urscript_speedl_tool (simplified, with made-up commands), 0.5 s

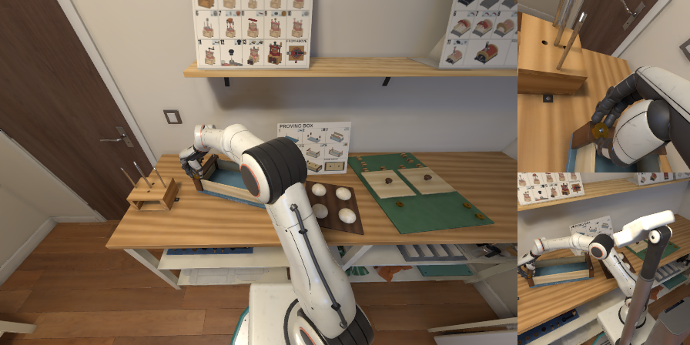R -313 608 612, 0 100 -1, -82 1 58, 20, tips 11 45 175, 35 83 177, 9 89 178, -14 61 80, -31 60 72. Base. Head 0 44. Camera 1615, 0 69 72, 100 0 0

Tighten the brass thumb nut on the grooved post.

speedl(in_tool([-0.040, -0.073, -0.055, 0.00, 0.00, 0.19]), a=5)
rq_move(182)
set_thumb([0.013, -0.024, 0.003])
set_index([-0.001, 0.029, 0.003])
set_middle([0.000, 0.023, 0.001])
set_ring([0.000, -0.001, 0.011])
set_little([-0.001, 0.000, 0.008])
set_base([0.000, 0.000, 0.000])
set_head([0.00, 0.00])
